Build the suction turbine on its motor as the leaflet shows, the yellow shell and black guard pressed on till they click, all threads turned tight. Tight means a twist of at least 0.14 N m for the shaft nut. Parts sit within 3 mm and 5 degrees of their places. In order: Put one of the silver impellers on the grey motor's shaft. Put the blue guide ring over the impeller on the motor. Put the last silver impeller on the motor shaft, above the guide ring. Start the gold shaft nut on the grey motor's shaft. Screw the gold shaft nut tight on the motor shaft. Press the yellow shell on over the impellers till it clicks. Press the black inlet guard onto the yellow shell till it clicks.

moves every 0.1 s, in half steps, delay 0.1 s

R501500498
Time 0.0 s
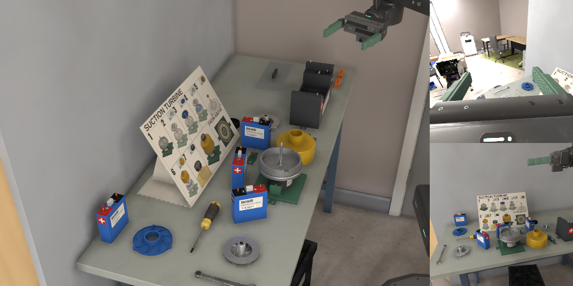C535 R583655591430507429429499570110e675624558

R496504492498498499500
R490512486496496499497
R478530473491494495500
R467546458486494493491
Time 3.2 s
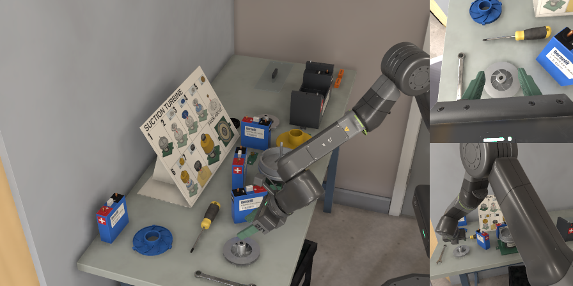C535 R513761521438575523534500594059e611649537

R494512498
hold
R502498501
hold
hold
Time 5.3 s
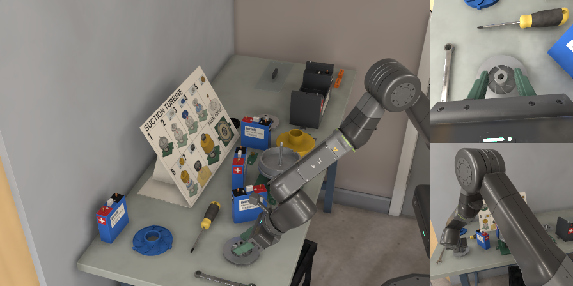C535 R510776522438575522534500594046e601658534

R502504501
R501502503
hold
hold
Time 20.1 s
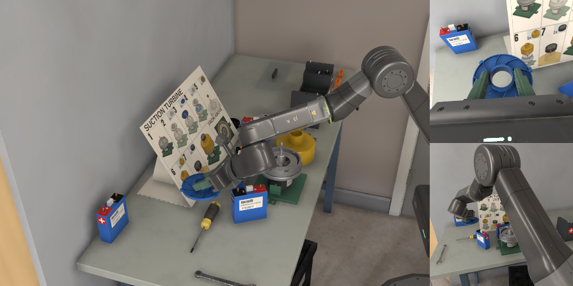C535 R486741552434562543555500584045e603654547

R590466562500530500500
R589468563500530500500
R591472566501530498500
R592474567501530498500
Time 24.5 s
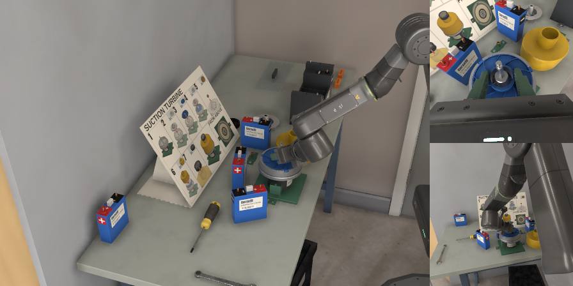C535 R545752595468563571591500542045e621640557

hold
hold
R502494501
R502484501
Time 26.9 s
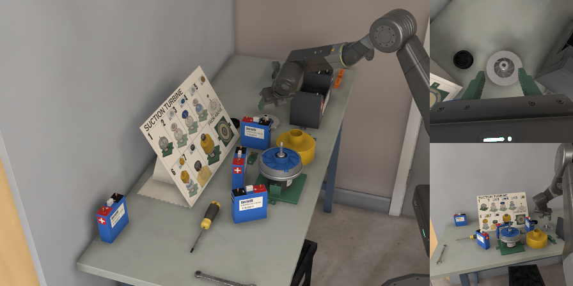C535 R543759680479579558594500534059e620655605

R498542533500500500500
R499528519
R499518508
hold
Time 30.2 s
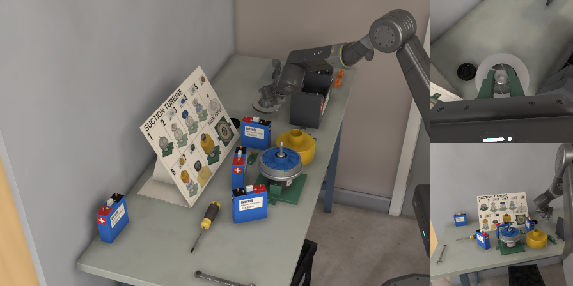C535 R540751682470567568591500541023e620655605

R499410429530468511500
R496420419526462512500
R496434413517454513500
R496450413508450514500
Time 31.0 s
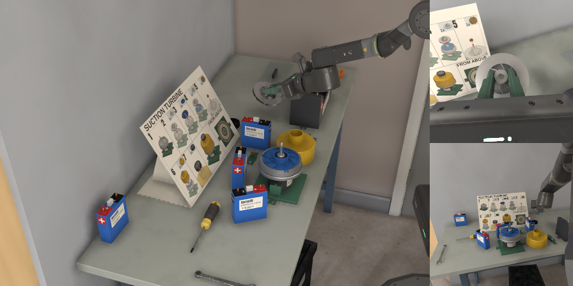C535 R539728655428544553560501580023e638636585

R498490476496484500500
R502490477496486500500
R502490477497484503500
R501488464497478501500
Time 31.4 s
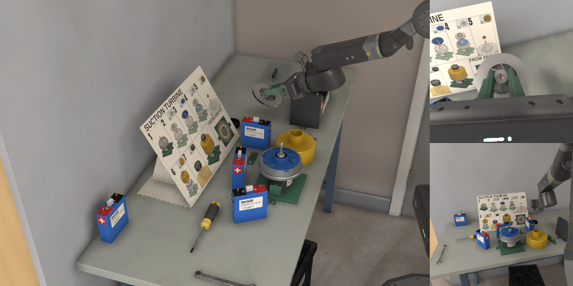C535 R539726651422545544551504586023e639635582

R503484429498466495500
R506482393497456486500
R511486380498454478500
R513496381500454472500
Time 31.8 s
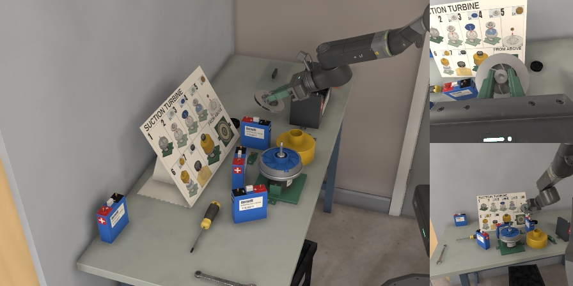C535 R539723633416551519525504597023e644632578

R512506383504458467500
R512510387504462465500
R511514395505468470500
R512520411505474476500
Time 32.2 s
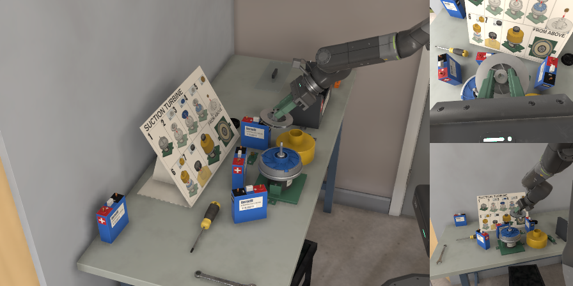C535 R542725608429570497495500600023e648629569

R511520431504482484500
R507518452502488490500
R505516470500492494500
R503514482498496495500
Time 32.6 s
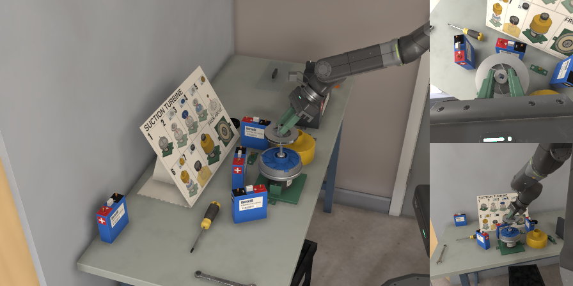C535 R544729595438578490483499598023e647629565

R502510488
R502508494499500497500
hold
hold
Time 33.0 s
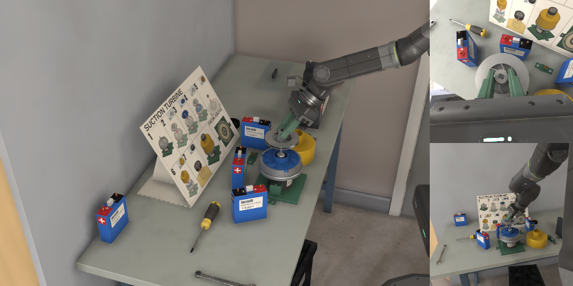C535 R544732593440579489482500598023e646629565

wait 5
R503500499
R503502499
R502504501
R502506501
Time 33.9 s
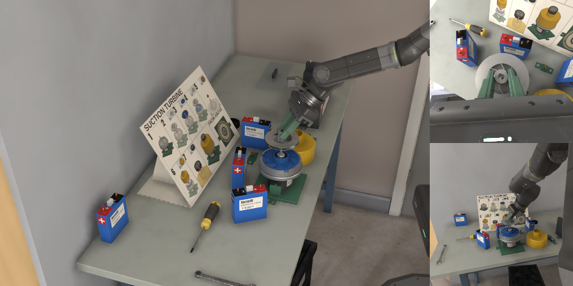C535 R544732593440579489482500598023e645629565

R503508499
R503510499
R501510498
R501508498
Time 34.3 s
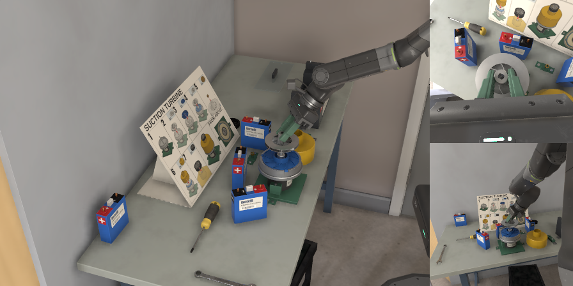C535 R544735593440579489482500598023e644630565

R503508499
R503508499
R502508501
R502508501
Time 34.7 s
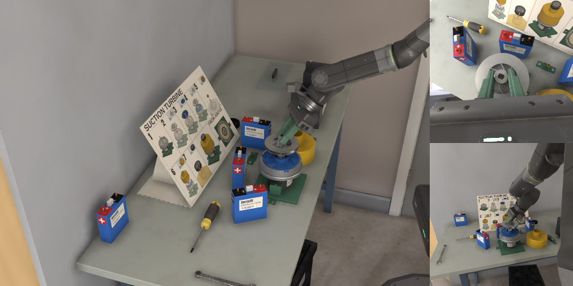C535 R544737593440579489482500598023e643630566

R502508501
R501508498
R501508498
hold
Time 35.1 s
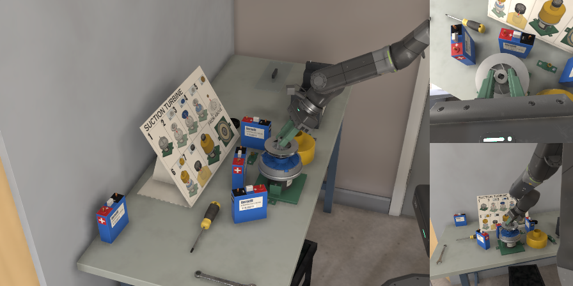C535 R544739593440579489482500598023e641631566

hold
hold
R503508499
R503518499
R502520501
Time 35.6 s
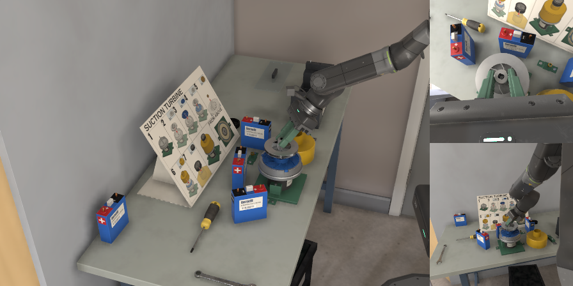C535 R544740593440579489482500598023e640631566

R502518501
R503514499
R503510499502498501523
hold
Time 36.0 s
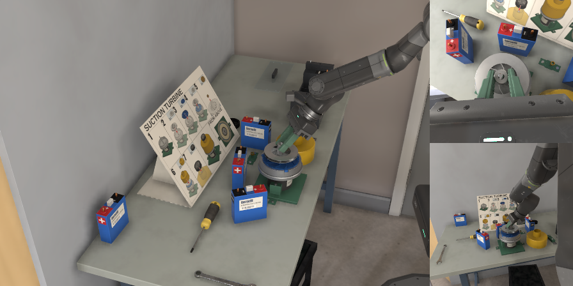C535 R544744593440579489482500598023e638632567

hold
hold
hold
hold
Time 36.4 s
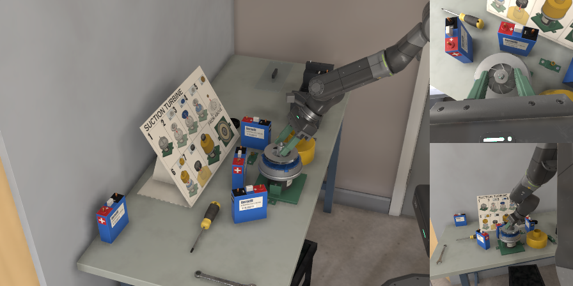C535 R544745593440579489481500598046e637633567

R504486500
R510470502
R514446509507492505500
R515430516518482509500
R510436525531468509500
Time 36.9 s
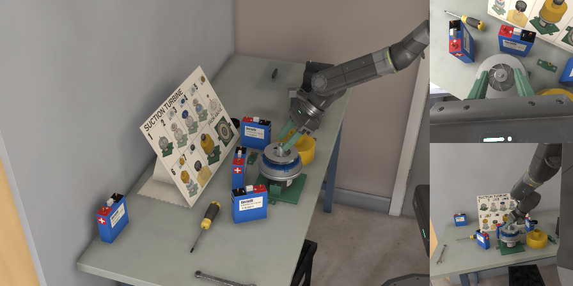C535 R545739594439579489479498598046e642631566

R501454530541454505500
R494478534544446502500
R489494534546444498500
R486508531544442495500
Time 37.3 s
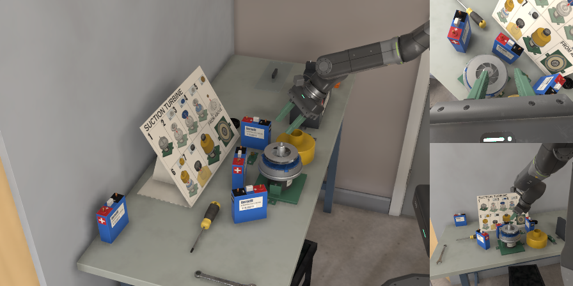C535 R546729600439579491450471582046e647629566

R486514527541440494500
R486518527539440493500
R488522526539440493503
R488524521537438493500
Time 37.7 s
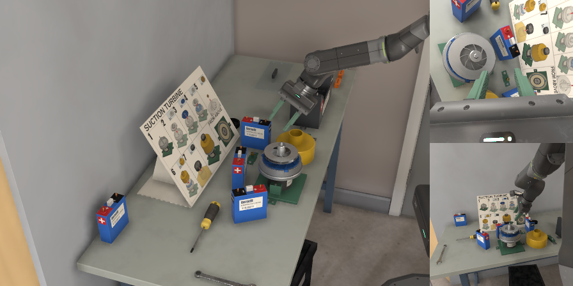C535 R543731606446583491424455546046e640632570

R488522521534438494500
R488524521534438494500
R489524519533436493500
R487524517531434492500
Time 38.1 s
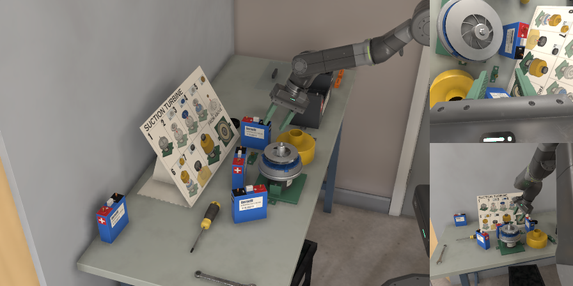C535 R539737612455589491412455488049e632636573

R489526519529434492500
R489526519529434492500
R491526518527434491500
R490526515525434490500
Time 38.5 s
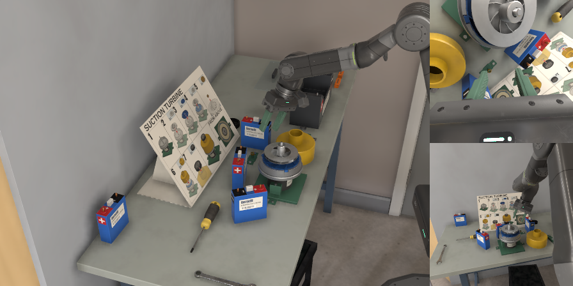C535 R536743616466594491428468438049e624641577

R489528517522432491500
R489528517521432491500
R491526518521432491500
R490526515519432490500
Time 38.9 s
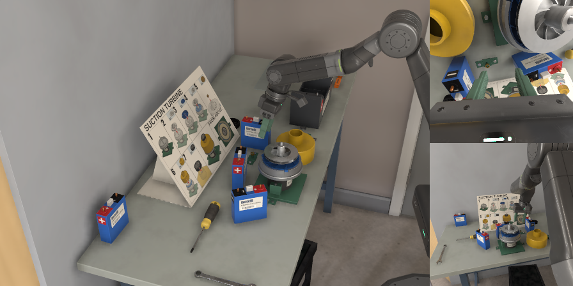C535 R534749620477597493467485407049e616647580

R490528515517430489500
R490530515515430489500
R490530515513430488500
R489536519511430487500
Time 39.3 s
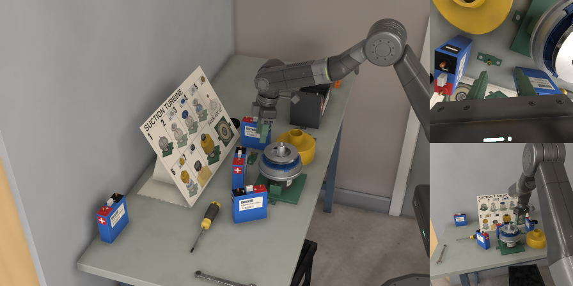C535 R531756624488599496518498402049e608654582

R485542522509434486500
R483552523506452489500
R482556521505470493500
R488546515503486497500
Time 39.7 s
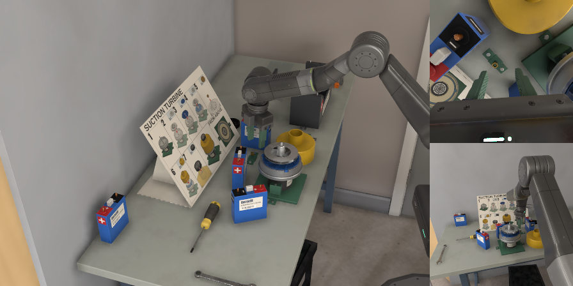C535 R528765629498600499560500420049e599664585

R493528506
R499512502500500500500
hold
R501498498
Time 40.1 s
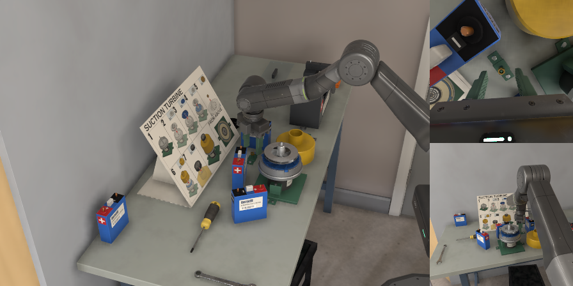C535 R526773631500600500565500424049e595670587

hold
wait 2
R501506498500500500486
R501516498
R501518496
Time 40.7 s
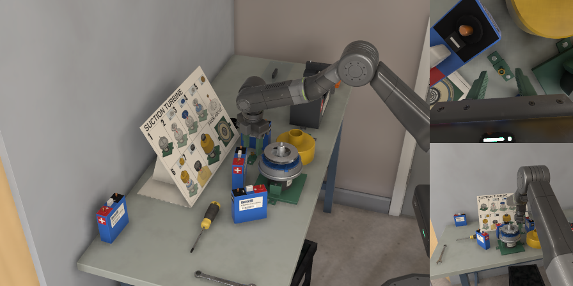C535 R526774631500600500565500424049e594670587

R501514496
R501508498
hold
hold
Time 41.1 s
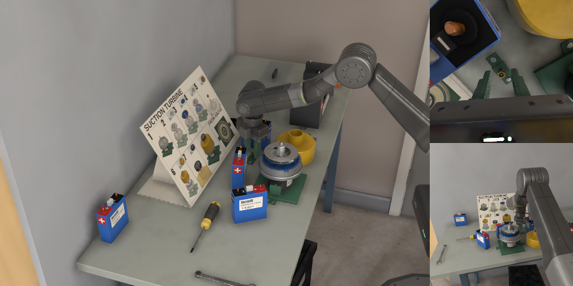C535 R525777631500600500565500424035e593672587

R503498499501498503465
hold
R503498499500500500500
hold
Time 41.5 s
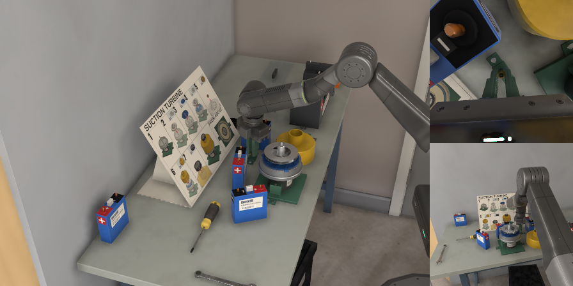C535 R526777631499600500566501425012e594671587

R501498498
hold
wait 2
R503484497
R505468493
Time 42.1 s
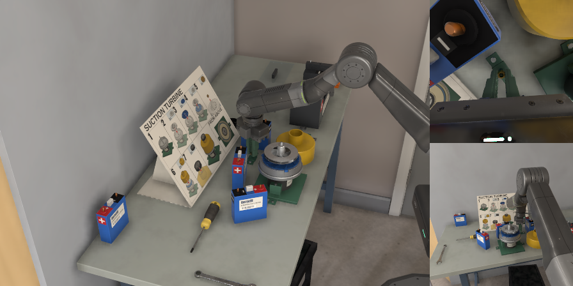C535 R526777631500600500566500425012e593672587

R510444485500496500500
R514428473500488500500
R520426465500466500500
R520436463500444500500
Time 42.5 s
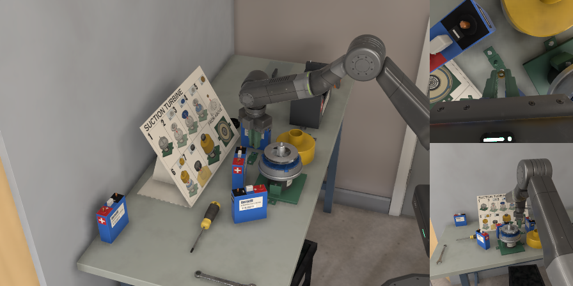C535 R527766628500600500569500427012e598665584

R520448465500434500500
R519456467501430498500
R520458465501428498500
R520458465500428500500
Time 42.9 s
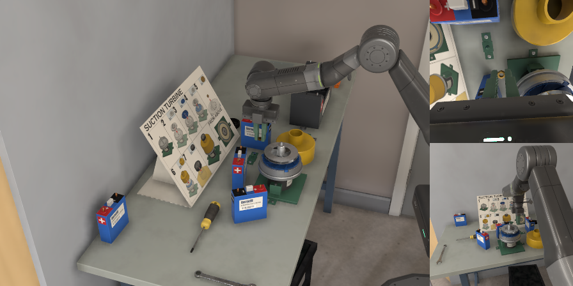C535 R531755620500600500594500466012e604656579

R520460465500428500500
R520464463500428500500
R521464461500428500500
R521464461500430500500
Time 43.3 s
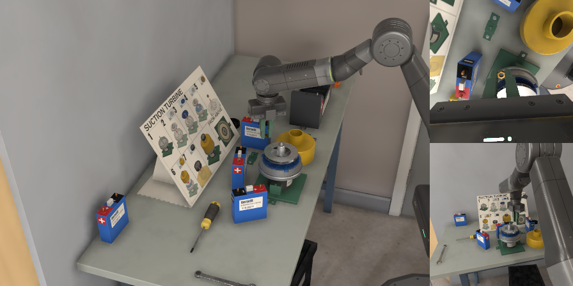C535 R535747613500600500598500520012e610649574

R522466459498430499500
R522468457498428499500
R525470456500430500500
R525472456500436500500
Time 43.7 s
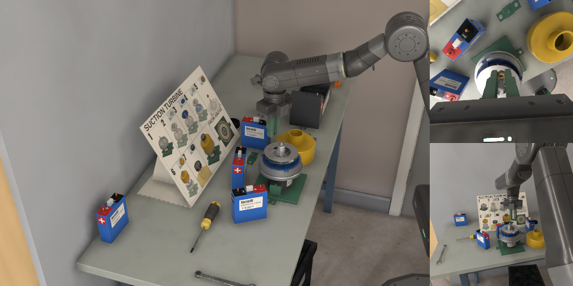C535 R540739603500600500570500572012e617643569

R524480460500452500500
R519490467500470500500
R514498475500484500500
R510504485500492500500
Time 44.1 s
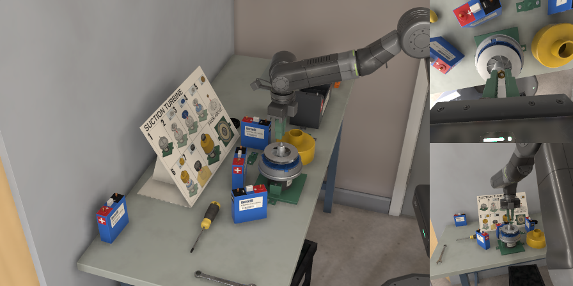C535 R544735596500600500545500589012e623639565

R505506491
R504506495
R503504497500500500500
hold
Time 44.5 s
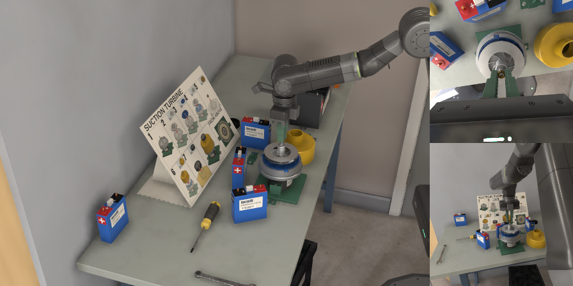C535 R545737593500600500542500591012e624639564

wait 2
R502500501
R502504501
R502506501
R502508501
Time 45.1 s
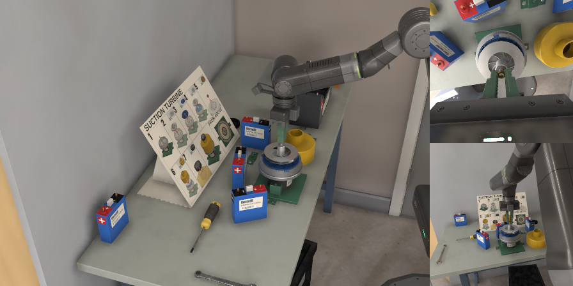C535 R545738593500600500542500591012e624639564

R503508499
R503508499
R501508498
R500508500
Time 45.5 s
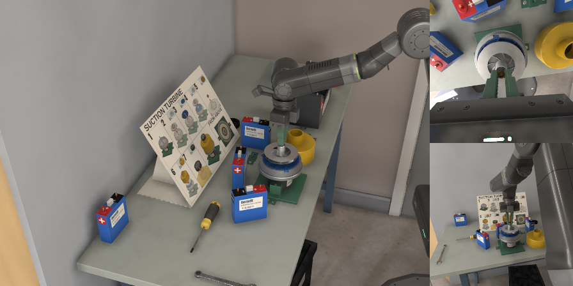C535 R545740593500600500542500591012e623639564

R503498499
R502498501
hold
hold
hold
